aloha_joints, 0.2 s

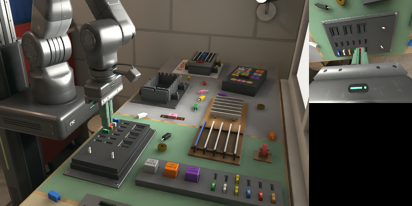R joints 19 27 114 1 38 -18, 359 -173 88, 1 1 -100, -3 -100 -1, 4. Torso joints 419. Base. Camera 697 -773 466, -29 85 -43, 95 33 0
[0.340, 0.477, 1.990, 0.012, 0.668, -0.316, 0.03, 0.419, 0.000, 0.000, 0.000]

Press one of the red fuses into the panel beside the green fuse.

[0.356, 0.494, 2.048, 0.010, 0.600, -0.353, 0.00, 0.419, 0.000, 0.000, 0.000]
